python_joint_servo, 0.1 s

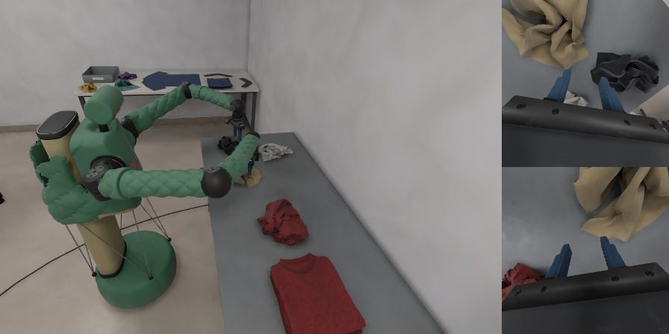R joints 108 30 -107 98 104 -80 85, 789 -43 929, 0 0 -100, 34 94 0, 52. L joints 107 48 -95 106 -79 93 -102, 754 217 1011, 1 1 -100, -33 94 0, 49. Torso joints 528. Base. Camera 492 -1208 1814, 20 79 -58, 98 -21 5
right.servo_j([1.884, 0.516, -1.861, 1.716, 1.816, -1.403, 1.485])
right.gripper.move(0.052)
left.servo_j([1.865, 0.834, -1.665, 1.853, -1.371, 1.630, -1.787])
left.gripper.move(0.049)
torso.move(0.528)
base.move(0.000, 0.000, 0.000)

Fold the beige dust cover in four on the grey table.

right.servo_j([1.869, 0.505, -1.870, 1.704, 1.802, -1.385, 1.484])
right.gripper.move(0.047)
left.servo_j([1.815, 0.827, -1.692, 1.857, -1.420, 1.575, -1.811])
left.gripper.move(0.044)
